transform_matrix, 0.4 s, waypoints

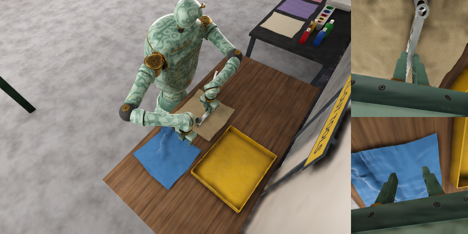R 448 -400 105, 0 0 -100, 100 0 0, 48. L 413 -125 62, -1 0 -100, 100 -2 -1, 11. Base. Camera 760 -791 1106, -38 40 -83, 77 64 -5
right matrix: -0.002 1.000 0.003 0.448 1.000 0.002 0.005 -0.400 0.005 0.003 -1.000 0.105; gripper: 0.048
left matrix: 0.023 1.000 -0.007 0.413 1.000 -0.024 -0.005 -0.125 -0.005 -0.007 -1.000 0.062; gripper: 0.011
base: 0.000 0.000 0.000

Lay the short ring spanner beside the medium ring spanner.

right matrix: -0.002 1.000 0.003 0.448 1.000 0.002 0.005 -0.399 0.005 0.003 -1.000 0.105
left matrix: 0.024 1.000 -0.007 0.413 1.000 -0.024 -0.011 -0.126 -0.011 -0.007 -1.000 0.062; gripper: 0.000
